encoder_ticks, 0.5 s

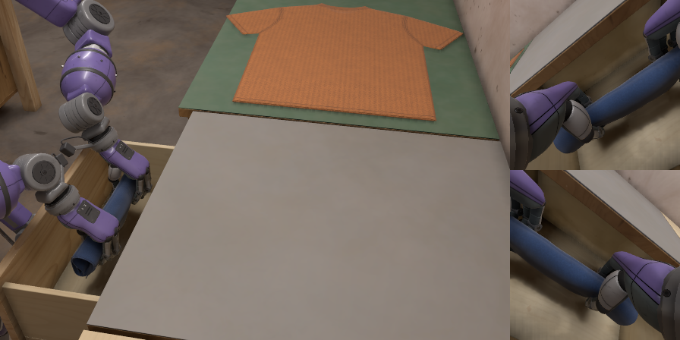R joints 49 42 -64 106 14 -66 65, 424 -142 715, -13 0 -99, 99 0 -13, 14, tips 15 26 125, 22 56 126, 4 54 125, -13 49 122. L joints 66 27 -87 100 14 -75 83, 422 26 717, -13 0 -99, -99 0 13, 15, tips 16 -28 124, 21 -58 126, 4 -57 126, -12 -53 122. Torso joints 446. Base. Camera 851 -809 1508, -13 77 -62, 99 17 1
2604,2526,1323,3257,2204,1297,2785,14,15,26,125,22,56,126,4,54,125,-13,49,122,2803,2352,1060,3184,2209,1200,2994,15,16,-28,124,21,-58,126,4,-57,126,-12,-53,122,446,0,0,2048

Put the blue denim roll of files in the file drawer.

2594,2448,1306,3062,2142,1435,2787,0,15,30,124,21,53,125,4,54,125,-13,49,121,2770,2289,1042,2984,2154,1345,3003,11,15,-30,124,21,-56,125,4,-57,125,-12,-53,122,446,0,0,2048
